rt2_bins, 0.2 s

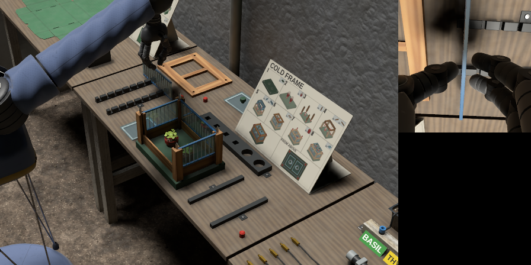R 790 156 906, 0 0 -100, -100 0 0, 15, tips 0 -19 176, 15 18 178, -15 18 178. Base. Camera -245 -1785 2237, 43 67 -61, 84 -54 -1

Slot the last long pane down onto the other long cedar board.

0 128 127 111 130 127 130 244 128 131 128 128 124 128 128 124 128 128 128 128
